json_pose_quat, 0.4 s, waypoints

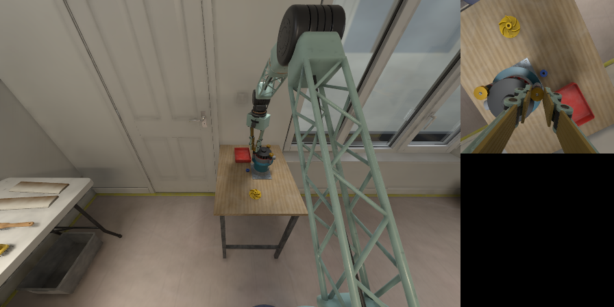R 926 44 217, 0 0 -100, 60 80 0, 27. Base. Camera 66 210 830, 79 0 -61, 0 -100 0
{"arm": {"position": [0.926, 0.044, 0.217], "rotation": [0.001, -0.315, -0.949, 0.000], "gripper": 0.027}, "base": [0.000, 0.000, 0.000]}

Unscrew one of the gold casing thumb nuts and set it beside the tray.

{"arm": {"position": [0.926, 0.044, 0.216], "rotation": [0.001, -0.082, -0.997, 0.000], "gripper": 0.037}}
